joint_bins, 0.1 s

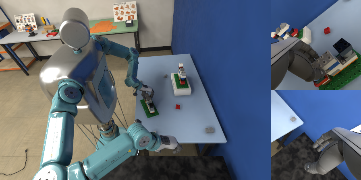R joints 49 79 -46 119 64 -60 32, 453 -360 290, 0 0 -100, 99 15 0, 47, tips 15 16 124, 21 78 125, 4 78 125. L joints 52 32 -93 121 11 -100 108, 366 114 107, 1 -1 -100, -94 -33 0, 27, tips 15 -25 124, 21 -67 125, 4 -67 124. Torso joints 395. Base. Camera 402 -613 926, -12 70 -70, 99 6 -11

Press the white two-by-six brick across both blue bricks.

128 128 128 128 128 128 128 126 128 128 128 128 128 128 128 128 128 128 128 128 128 127 128 129 75 128 128 128 128 128 128 128 128 128 128 128 128 128
